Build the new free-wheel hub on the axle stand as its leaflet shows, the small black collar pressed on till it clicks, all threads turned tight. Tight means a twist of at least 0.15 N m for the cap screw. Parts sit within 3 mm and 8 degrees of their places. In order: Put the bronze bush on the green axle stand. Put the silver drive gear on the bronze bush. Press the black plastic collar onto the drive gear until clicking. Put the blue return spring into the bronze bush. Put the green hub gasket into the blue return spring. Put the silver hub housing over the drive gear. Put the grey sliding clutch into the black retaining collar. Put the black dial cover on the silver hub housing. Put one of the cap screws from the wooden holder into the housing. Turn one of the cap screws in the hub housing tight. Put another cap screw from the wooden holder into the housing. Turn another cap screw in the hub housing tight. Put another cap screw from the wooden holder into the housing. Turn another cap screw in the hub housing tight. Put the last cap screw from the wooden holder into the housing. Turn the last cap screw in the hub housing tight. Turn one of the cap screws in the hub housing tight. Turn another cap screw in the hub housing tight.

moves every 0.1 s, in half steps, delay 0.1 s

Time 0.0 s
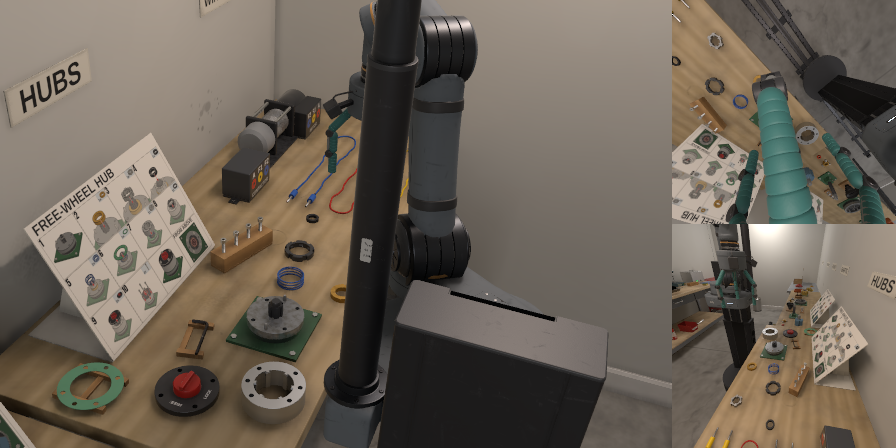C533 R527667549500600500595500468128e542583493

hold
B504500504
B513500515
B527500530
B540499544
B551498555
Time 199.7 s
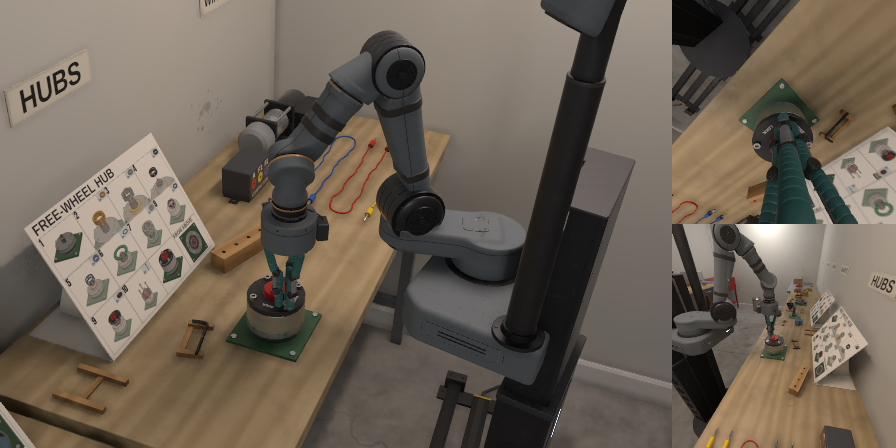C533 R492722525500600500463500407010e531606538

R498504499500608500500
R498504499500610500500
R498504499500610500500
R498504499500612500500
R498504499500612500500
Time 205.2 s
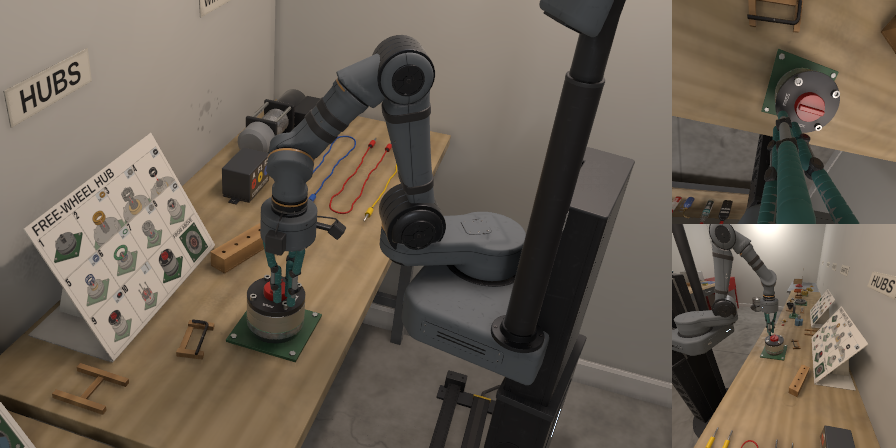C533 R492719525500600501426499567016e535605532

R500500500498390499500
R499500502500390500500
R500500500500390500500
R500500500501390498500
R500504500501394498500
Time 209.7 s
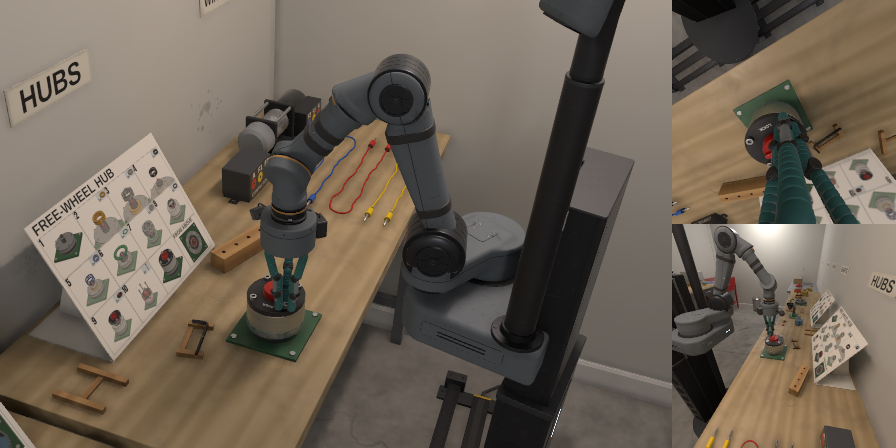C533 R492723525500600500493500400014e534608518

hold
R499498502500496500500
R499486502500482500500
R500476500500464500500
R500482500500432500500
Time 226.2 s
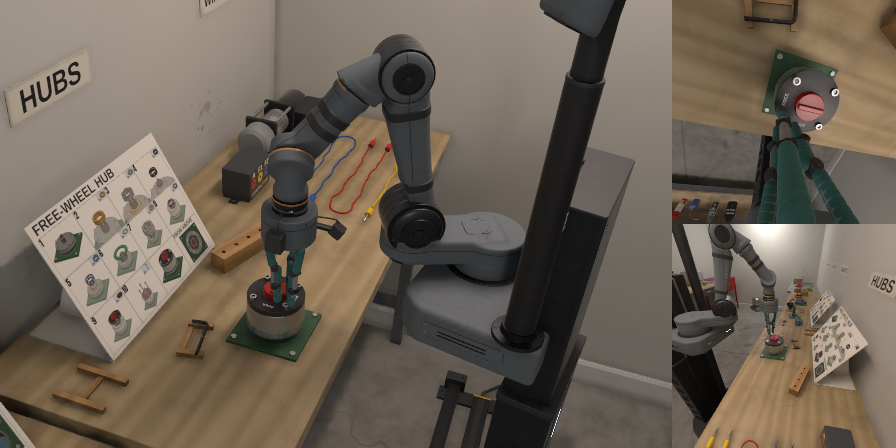C533 R492719525500600500422500562017e535605534

R498500499500388500500
R500500500500388500500e497500512
R499500502498388499500
R500500500498388499500
R500504500500394500500
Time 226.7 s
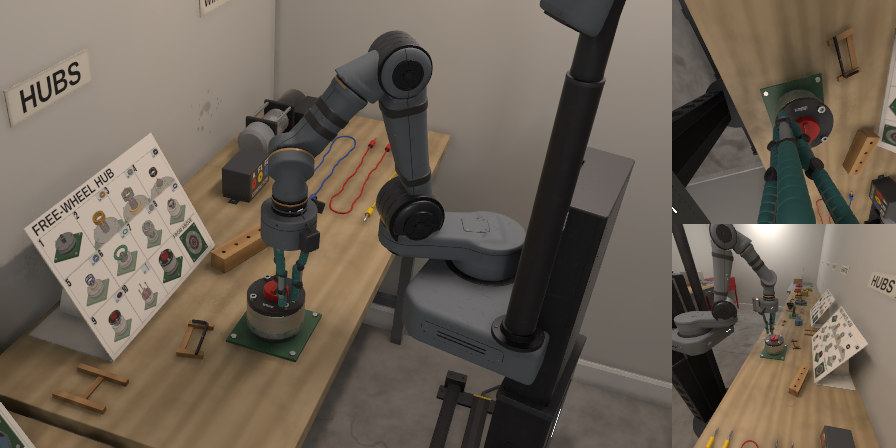C533 R492719525500600500404500473017e534605537

R500516500500418500500
R500524500500448500500
R500518500500474500500
R500506500500496500483
R500500500500516500500
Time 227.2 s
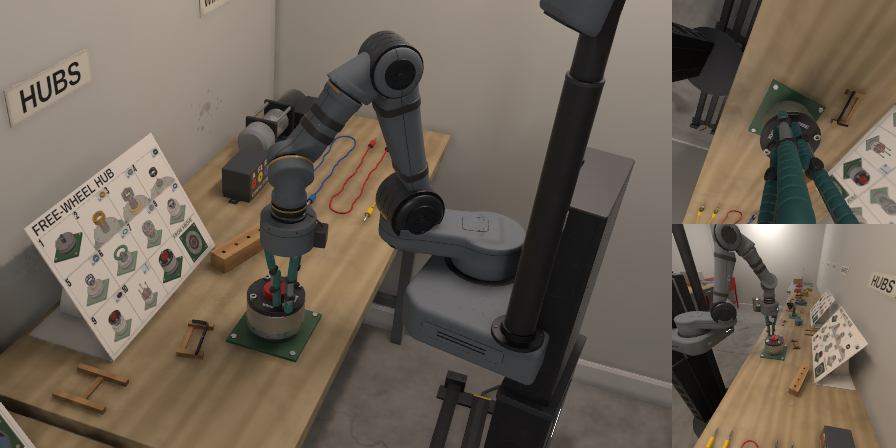C533 R492723525500600500440500420017e530606539

R500500500500538500500
R500500500500568500500
R500500500499594502500
R500500500499606502500
R498500499500610500500e504500479
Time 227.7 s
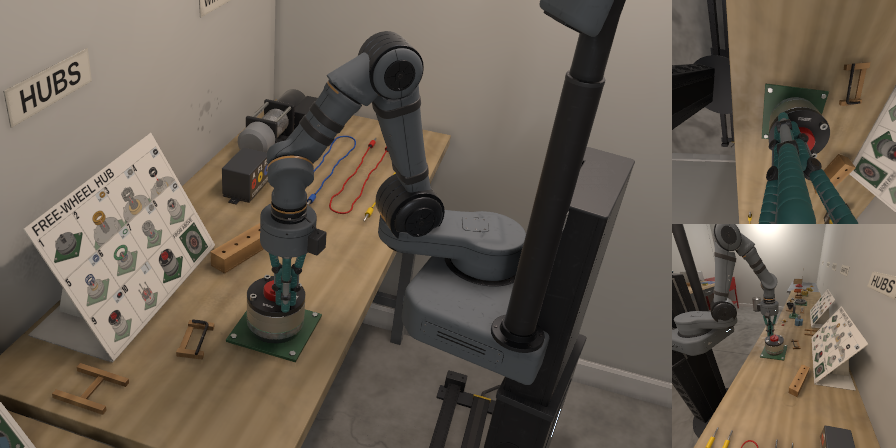C533 R492723525500600500410500456010e531606537

R498500499500610500500
R498500499500610500500
R500500500500608500500
R500500500500608500500
R500500500499610502500
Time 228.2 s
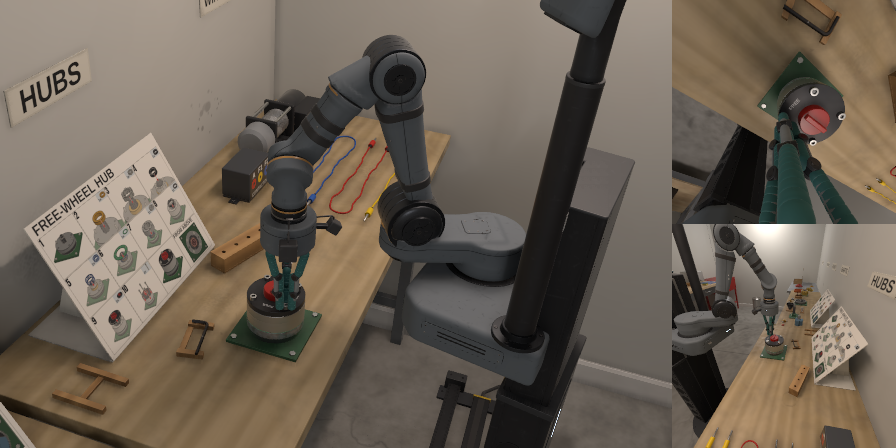C533 R492723525500600500422500562010e532606532

R500500500499610502500
R500500500500608500500
R500500500500608500500
R500500500500610500500
R500500500500610500500
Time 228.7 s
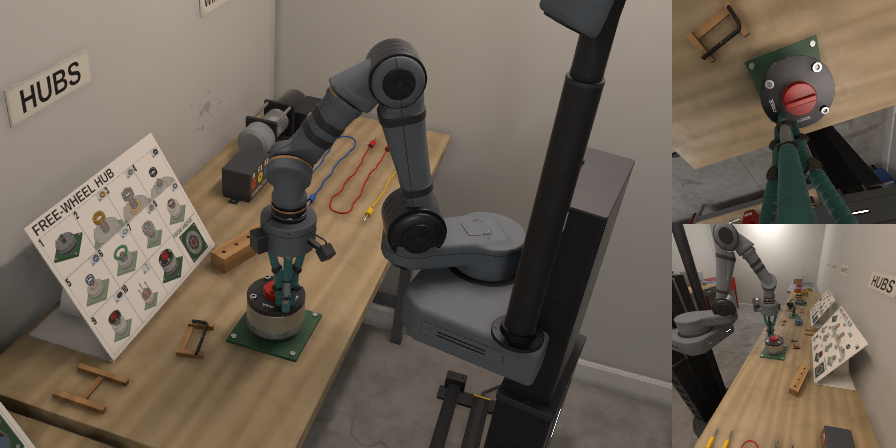C533 R492723525500600500501500600010e532606528

R500500500500610500500
R500500500500610500500
R501500498502612501500
R501500498502612501500
R501500498500612500500
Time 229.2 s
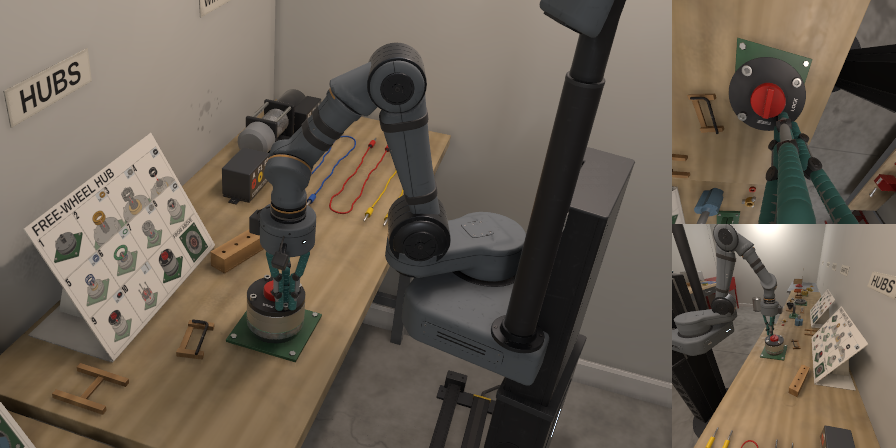C533 R492723525500600500585500552012e533606524

R501500498499608502500
R500500500500582500500
R500500500500554500500
R500500500500528500500
hold
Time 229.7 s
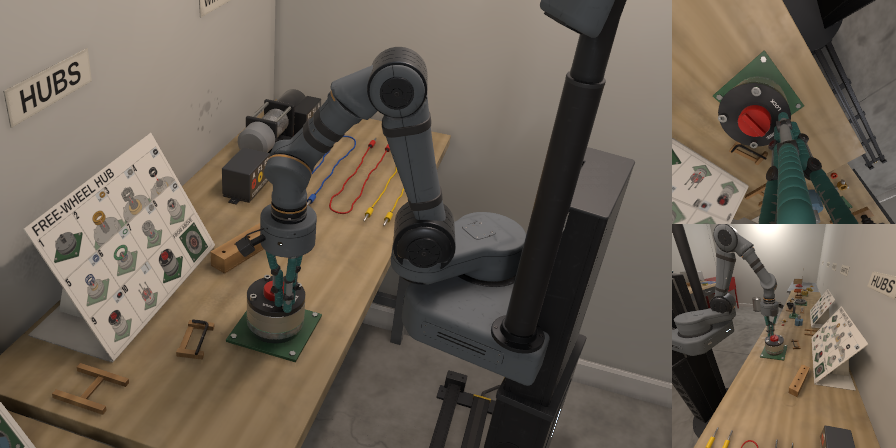C533 R492723525500600500597500474011e533607522

hold
R500500500500502500510
R500500500500502500505
hold
R500500500500500500500
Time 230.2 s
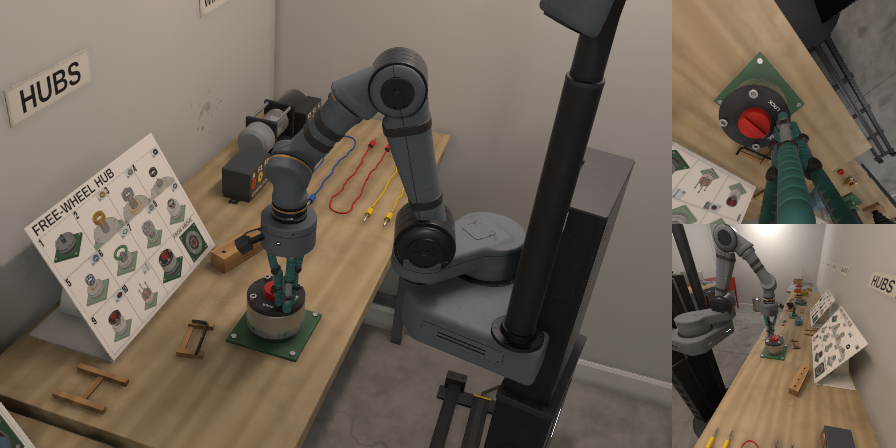C533 R492723525500600500595500470015e533607521

R500496500
R500480500
R500462500500496500503
R501452506500480500500
R503452514500462500500
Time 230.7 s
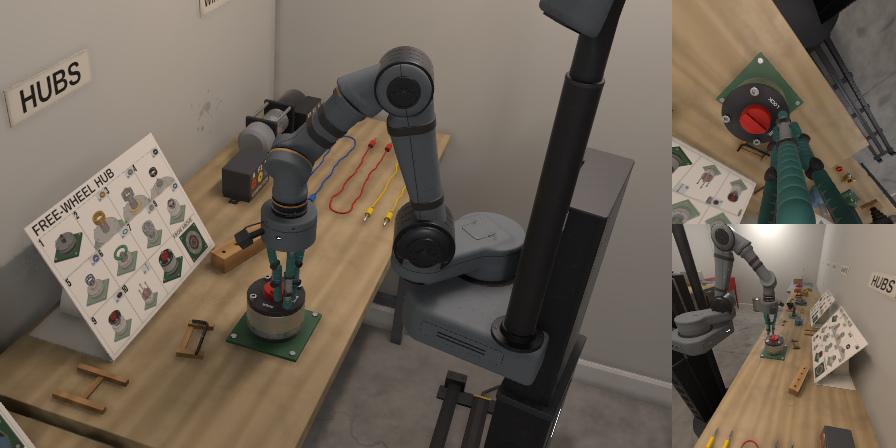C533 R492717525500600500596500472018e539605522

R508470521501436498500
R509490527501414498500e509498515
R509500531499402497500
R510502532500398500500
R512502533500396500500
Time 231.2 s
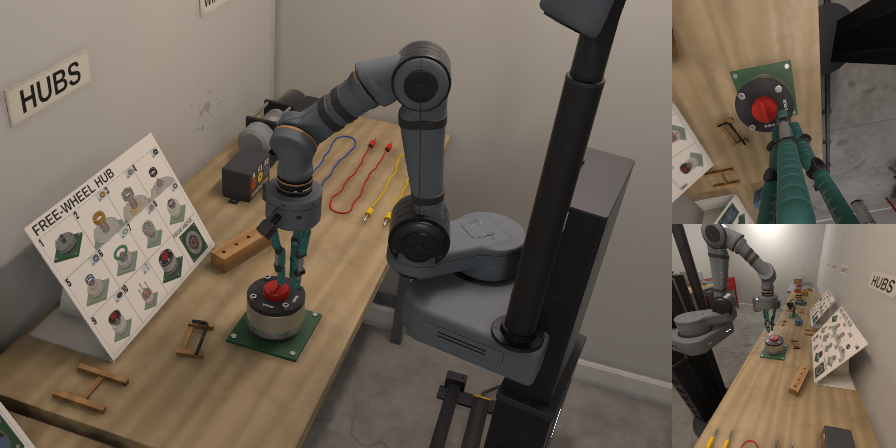C533 R494712532500600500591500542020e543604527

R512500533501396498500
R509500531501402498500
R509506527498412499500
R508526521498434499500
R505544515500456500500
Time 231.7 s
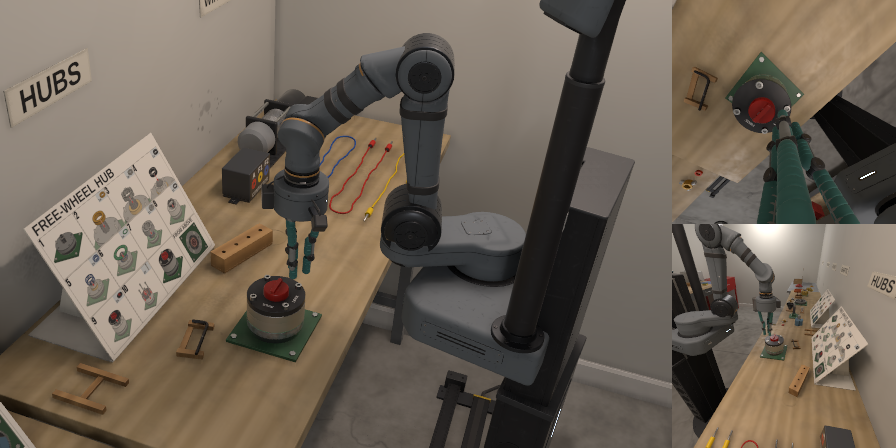C533 R497713540500600500526500597020e543604535

R501548506500478500500
R500542500
R500524500
hold
hold
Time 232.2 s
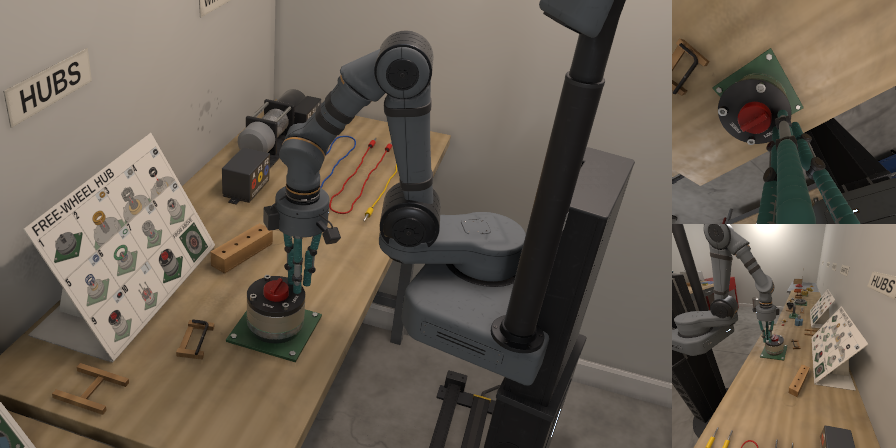C533 R497723541500600500512500599020e536605536

R500500500500516500480
R500500500500536500500
R500500500500564500500
R500500500500588500500
R500500500500600500500
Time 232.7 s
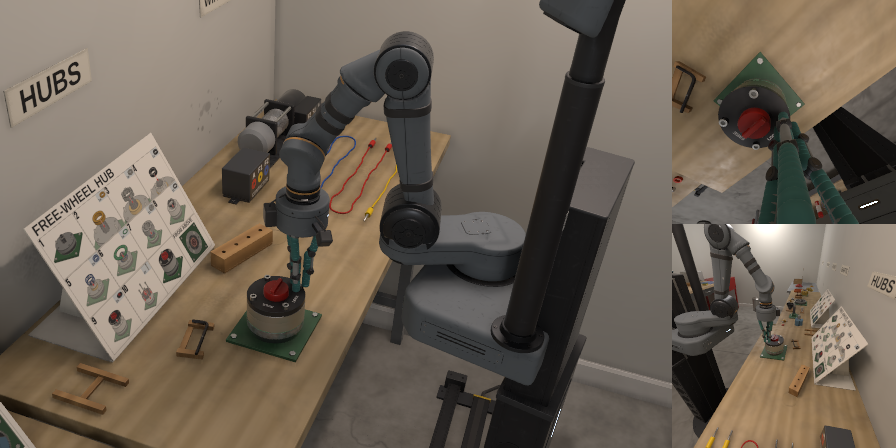C533 R497723541500600500537500593012e536605535

R500500500502600501500
R501500498502602501500
R498500499500602500500
R500500500500604500500
R500500500500600500500
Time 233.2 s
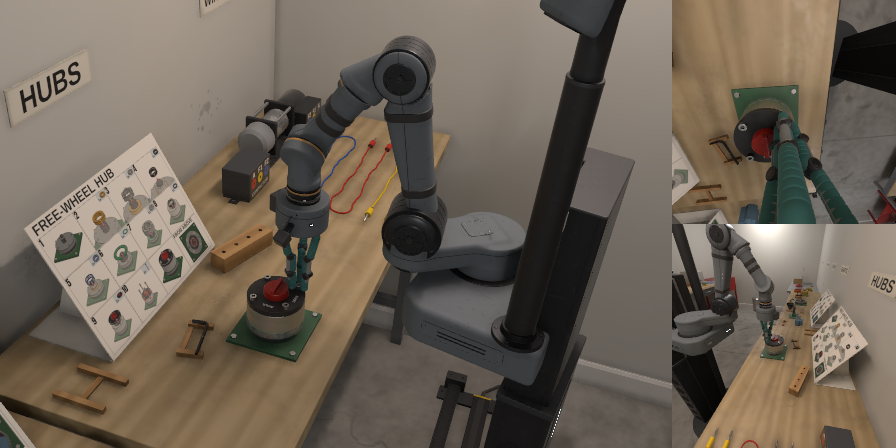C533 R497723541500600500596500527012e536605531

R500500500500578500500
R500500500500550500500
R500500500500526500500
hold
hold
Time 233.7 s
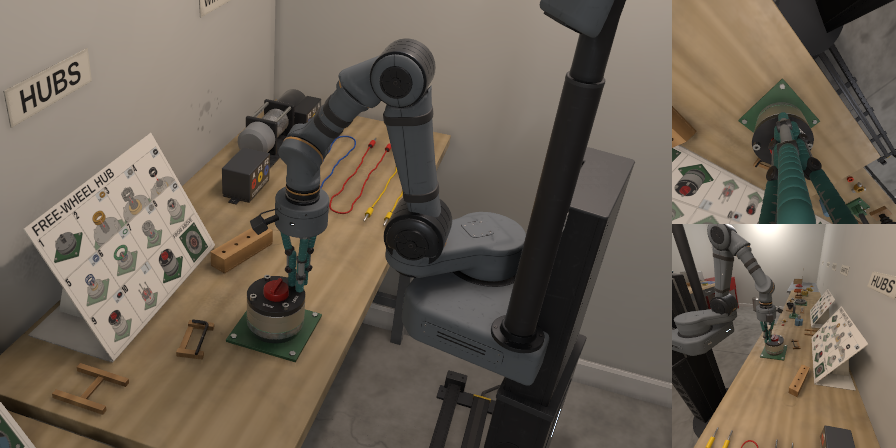C533 R497723541500600500595500468011e535606529

R501500498500502500510
R501500498500502500506
hold
hold
R499496502
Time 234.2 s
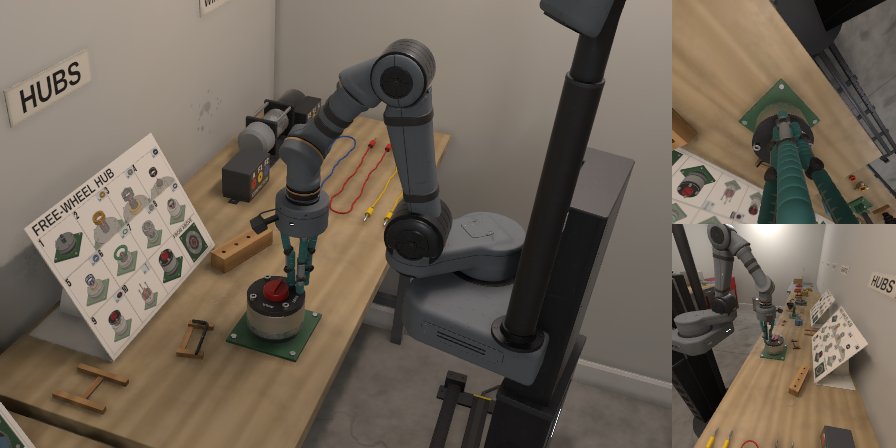C533 R498723541500600500594500466017e535606529

R499480502
R498462499500496500503
R495450497500482500500
R489452495500464500500
R479470492500436500500
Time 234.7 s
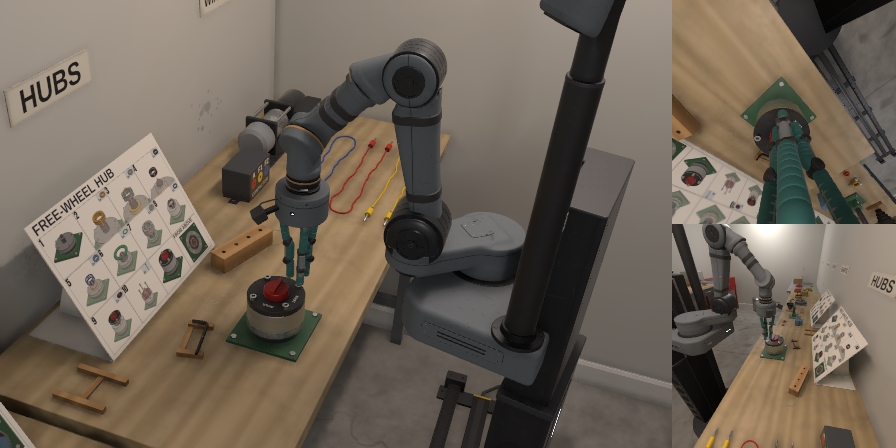C533 R497716541500600500596500471020e541605528

R474490489500414500500
R472500485499402497500
R469500485500400500500
R469500485500398500500
R469500485500398500500
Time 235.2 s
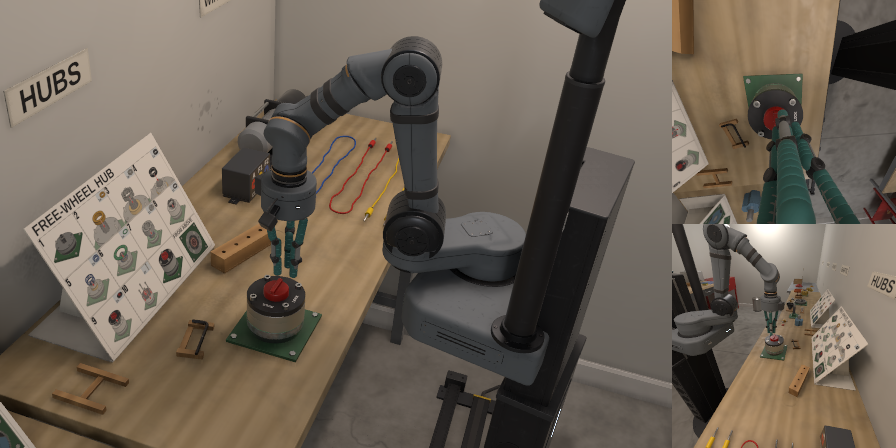C533 R490712538500600501589500546020e538605530

R469500485498398499500
R469500485498398499500
R469500485497398501500
R470500484499398502500e476504504
R472502485500404500500e476506501
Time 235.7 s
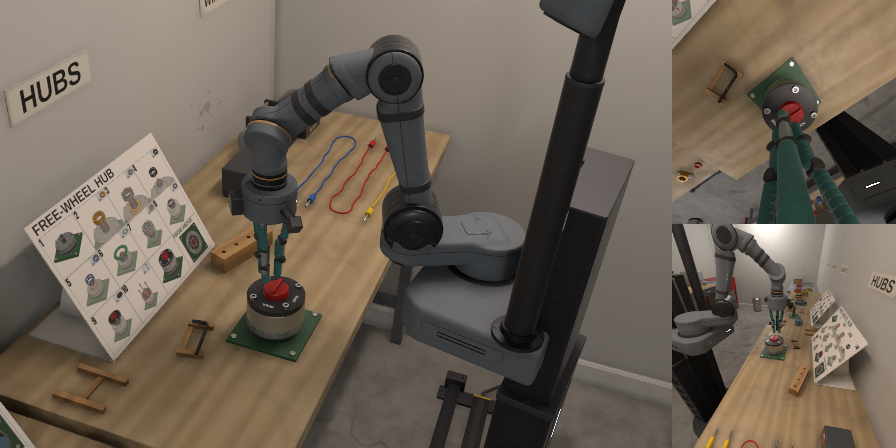C533 R482712534500600500514500599020e531606533

R473506486500412500500e475508503
R479526492498434499500
R487544494497458501500
R495550497499480502500
R499542497
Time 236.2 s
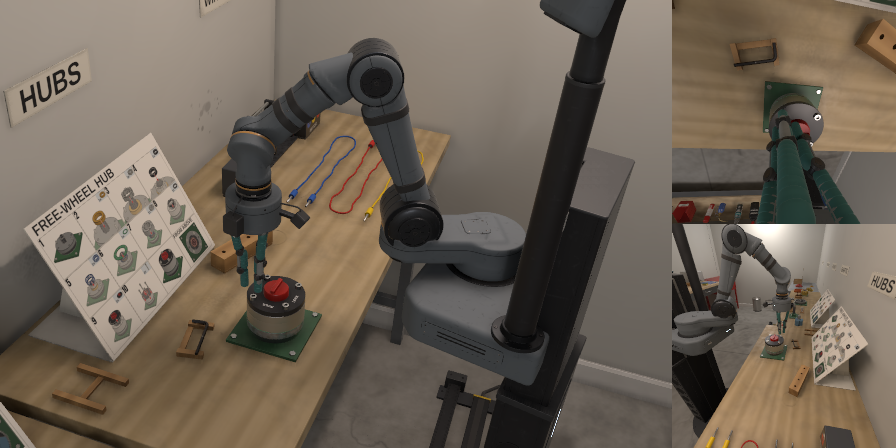C533 R476719531501600500446500584020e521609534

R501522498
R502506501
hold
R500500500500500500500
R498500499500502500480
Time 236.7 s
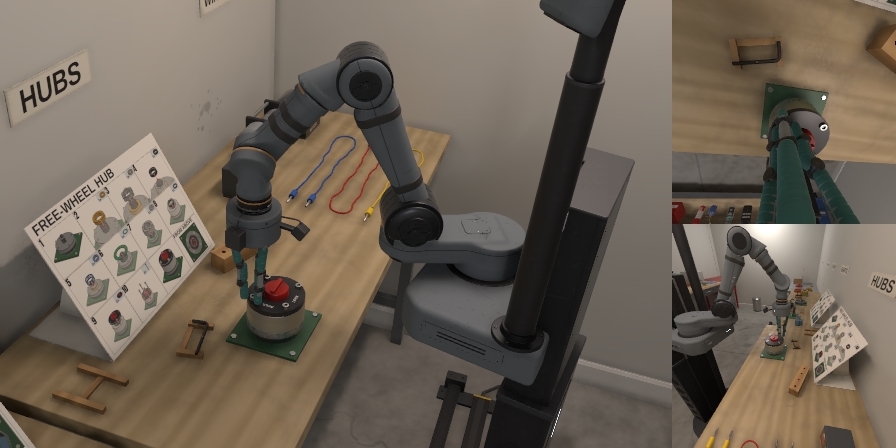C533 R476723531500600500445500584020e520609534

R498500499500516500500
R500500500500536500500
R500500500500564500500
R500500500500590500500
R500500500500600500500
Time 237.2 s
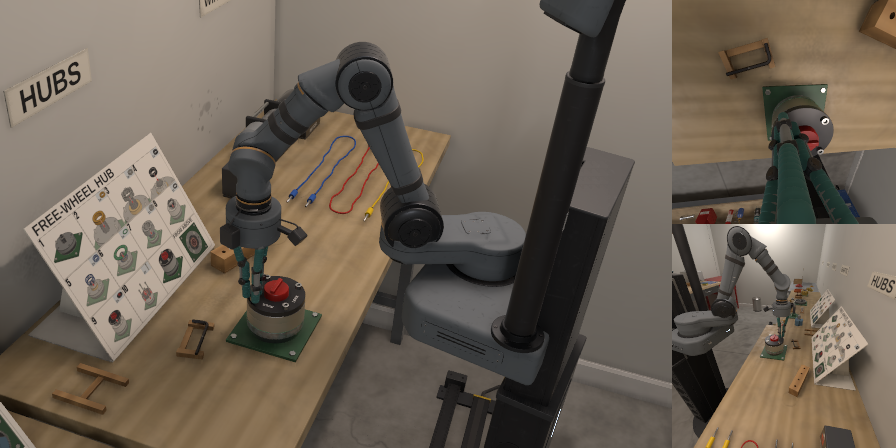C533 R476723531500600500469500595011e520610533

R500500500500604500500
R500500500500604500500
R500500500502606501500
R500500500502606501500
R500500500499606502500
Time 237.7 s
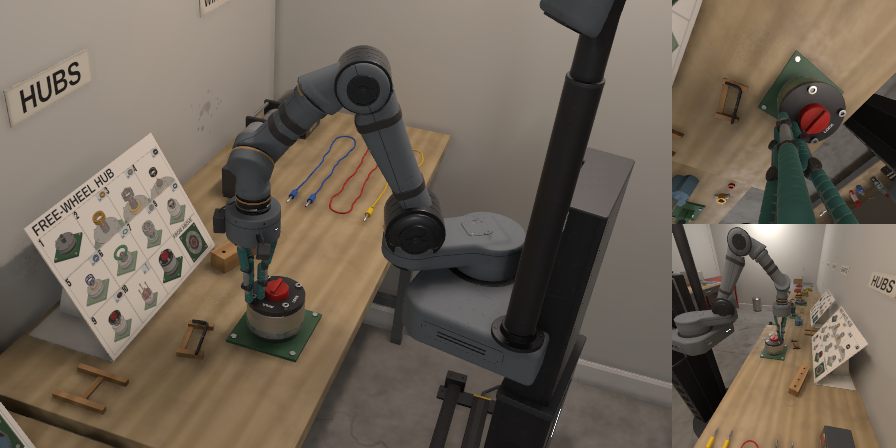C533 R476723531500600500559500581012e520610530

R500500500499606502500
R500500500500606500500
R500500500500604500500
R501500498500600500500
R501500498502580501500
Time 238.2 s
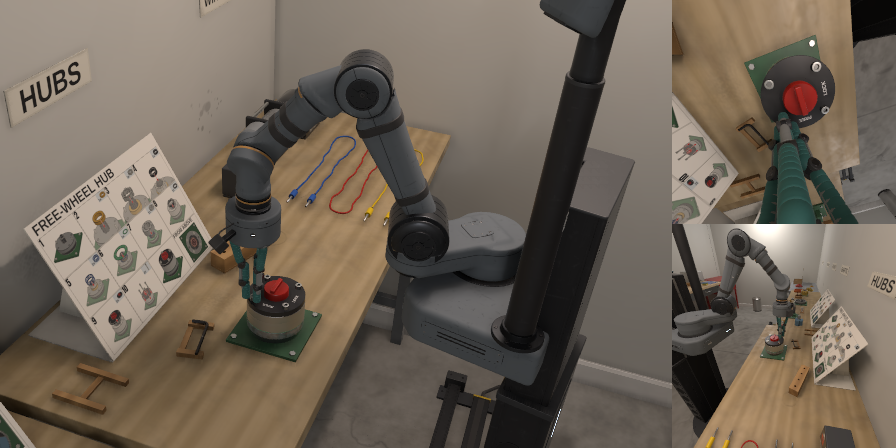C533 R476723531500600500599500489012e521611526

R501500498500554500500
R500500500500528500500
hold
hold
R500500500500530500500
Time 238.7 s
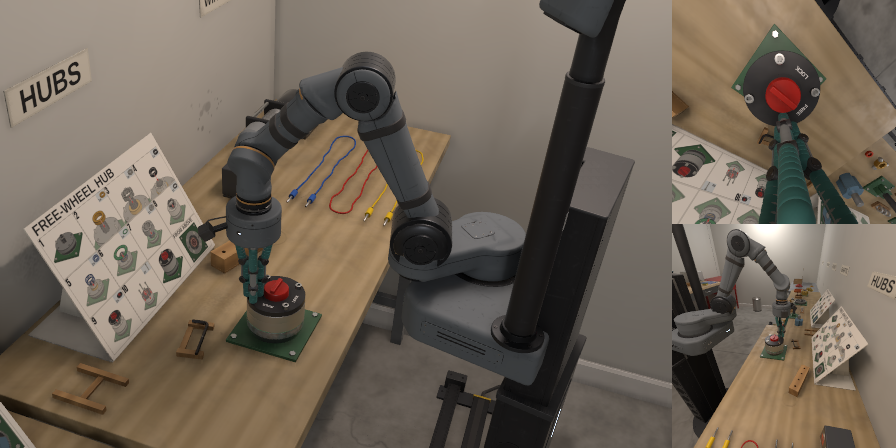C533 R476723531500600500590500456011e521611526

R500500500500556500500
R500500500500544500500
hold
hold
hold
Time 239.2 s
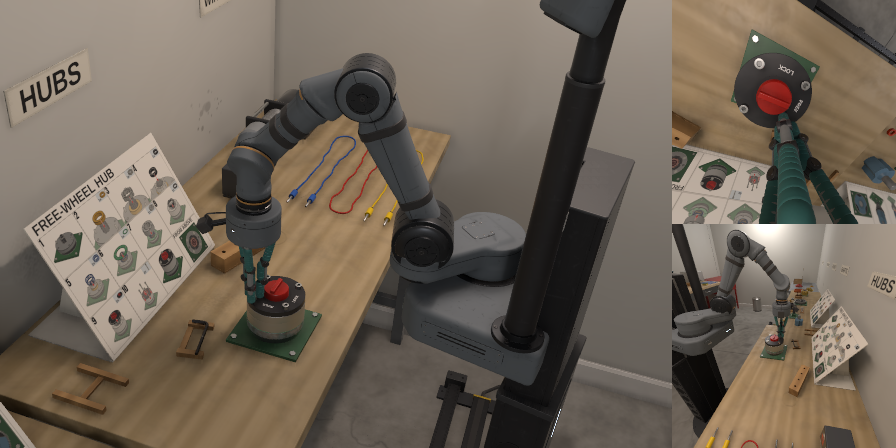C533 R476723531500600500575500434010e521611525

R500500500500532500500
R500500500500558500500
R500500500500544500500
R500500500500518500500
hold
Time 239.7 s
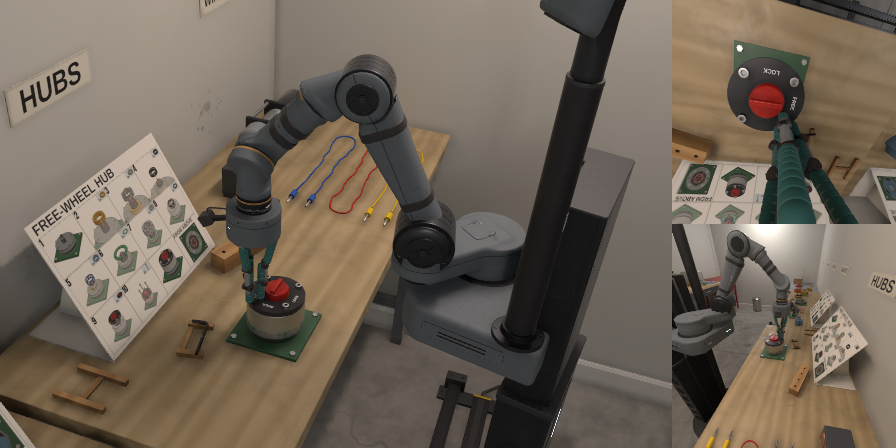C533 R476723531500600500554500416011e521611524

hold
R500500500500502500510
R500500500500502500505
hold
hold
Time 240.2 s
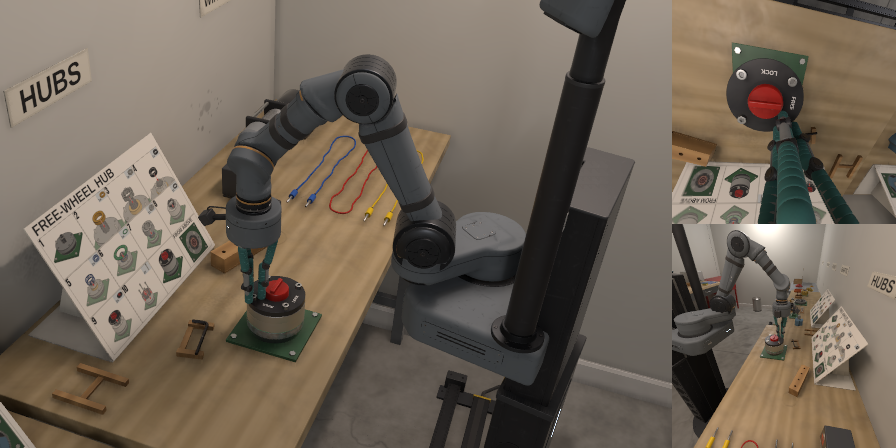C533 R476723531500600500553500415017e521611524

R500490500
R500472500
R502456501500498500540
R504446500500500500540
R510442499500500500540
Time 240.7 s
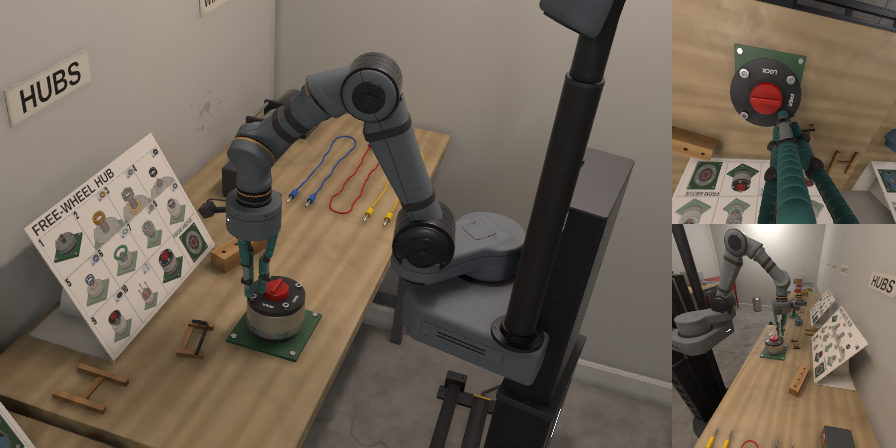C533 R476716531500600500554500416021e526609524

R519442500500500500540
R526444500501500498540
R531446500501500498540
R532448498500500500540
R532448501498500499540
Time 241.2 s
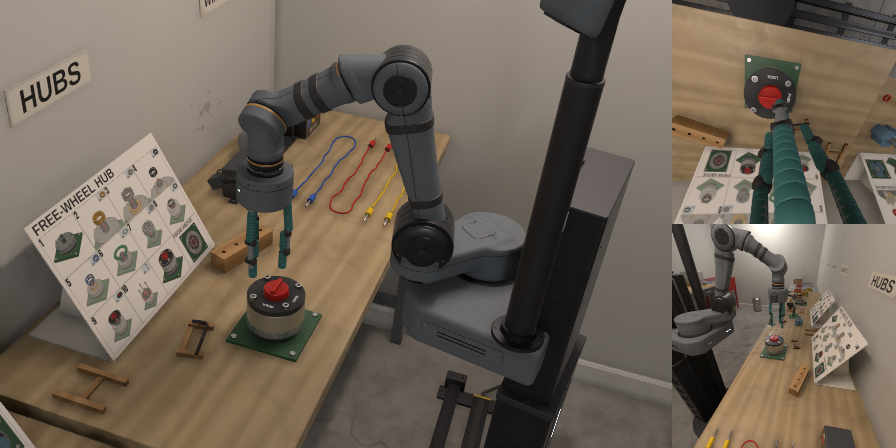C533 R481702531499600500553501415060e536606523

R529452502499500497540
R523462500501500498540
R514476500501500498540
R507490500499500497533
hold
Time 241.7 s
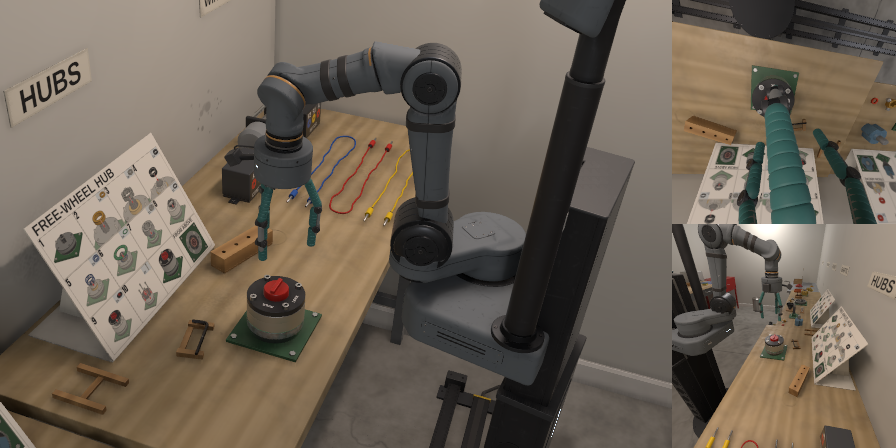C533 R488691531499600500553501415104e546604522

hold
hold
hold
hold
hold
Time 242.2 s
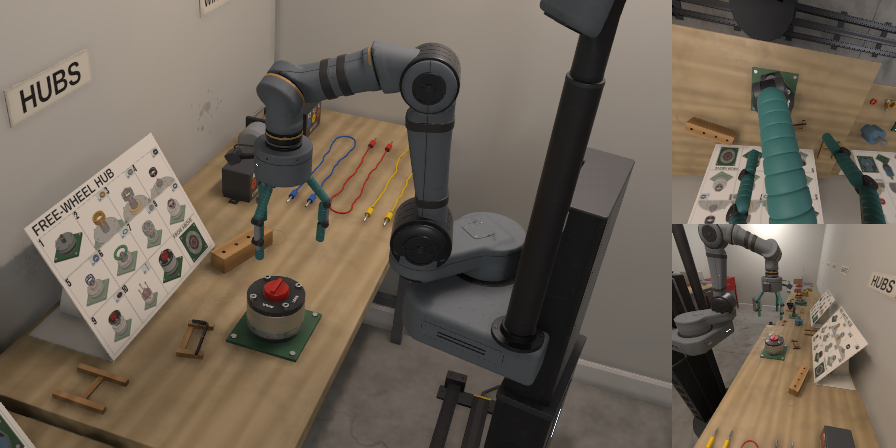C533 R489690531500600500553500415128e545604522

hold
hold
hold
hold
hold
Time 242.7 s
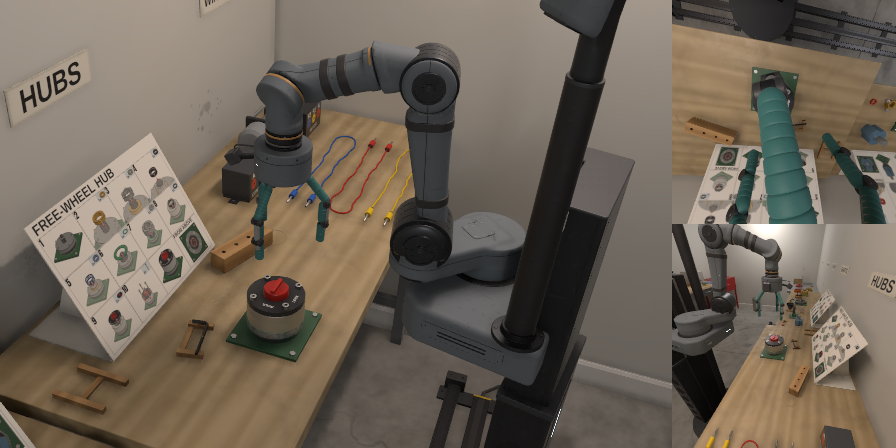C533 R489690531500600500553500415128e545604522

hold
hold
hold
hold
hold
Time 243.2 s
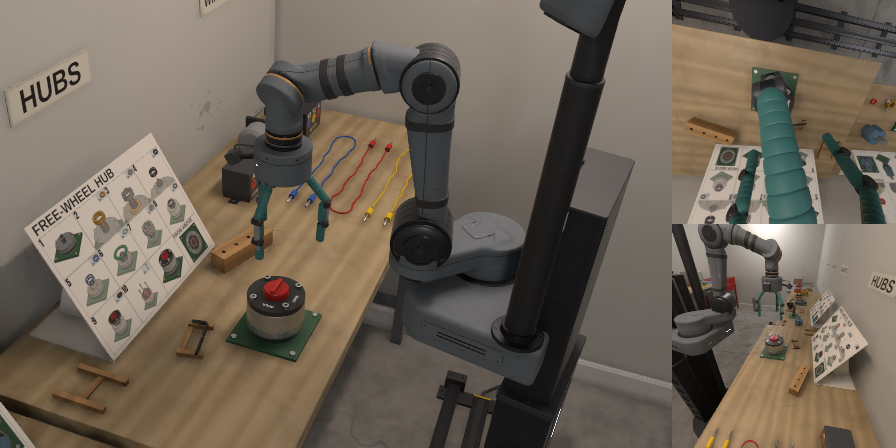C533 R489690531500600500553500415128e545604522

done
